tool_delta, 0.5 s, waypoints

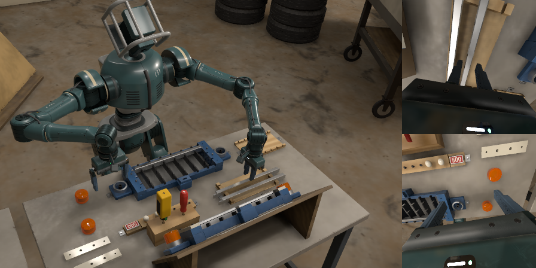R -255 1093 1100, 1 100 0, -80 1 -60, 110. L 291 1229 1313, 0 100 0, -52 0 85, 30. Base. Camera 1296, 4 61 79, 100 -7 0

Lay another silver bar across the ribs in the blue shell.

R500500500 L500499530501500500496 B500500500
